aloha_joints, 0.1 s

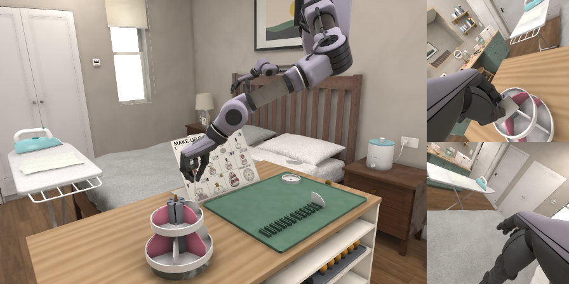R joints -23 54 126 19 -51 44, 438 -413 404, 19 2 -98, 98 -7 19, 96, tips 15 -12 123, 26 105 124, 5 106 125, -16 106 122, -40 102 103. L joints -21 64 80 70 -23 -2, 386 675 277, 7 2 -100, -98 -16 -7, 0, tips 15 -39 124, 21 -54 125, 5 -52 125, -12 -42 56, -28 -40 51. Torso joints 737. Base. Camera 110 1435 603, 26 -93 -26, -96 -26 -4
[-0.371, 1.121, 1.389, 1.219, -0.406, -0.044, 0.00, 0.015, -0.039, 0.124, 0.021, -0.054, 0.125, 0.005, -0.052, 0.125, -0.012, -0.042, 0.056, -0.028, -0.040, 0.051, -0.397, 0.951, 2.201, 0.332, -0.885, 0.768, 1.00, 0.015, -0.012, 0.123, 0.026, 0.105, 0.124, 0.005, 0.106, 0.125, -0.016, 0.106, 0.122, -0.040, 0.102, 0.103, 0.737, 0.000, 0.000, 0.000]

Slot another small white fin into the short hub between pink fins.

[-0.372, 1.124, 1.388, 1.226, -0.406, -0.048, 0.00, 0.017, -0.056, 0.118, 0.020, -0.046, 0.122, 0.005, -0.043, 0.121, -0.012, -0.042, 0.056, -0.027, -0.040, 0.051, -0.395, 0.946, 2.202, 0.332, -0.889, 0.764, 1.00, 0.015, -0.012, 0.123, 0.026, 0.105, 0.124, 0.005, 0.106, 0.125, -0.016, 0.106, 0.122, -0.040, 0.102, 0.103, 0.737, 0.018, 0.041, 0.002]
